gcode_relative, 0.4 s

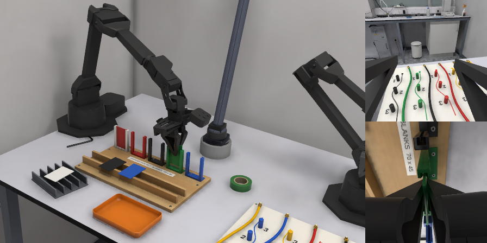R 191 -45 74, 2 14 -99, -99 12 0, 1. L 264 487 198, 96 -27 -10, -28 -96 -8, 66. Camera 1250 485 720, -82 -40 -42, -46 89 5

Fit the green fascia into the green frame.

T1 G91 G1 X0.0 Y0.1 Z-13.7 A0.4 B0.0 C0.1 S0.0
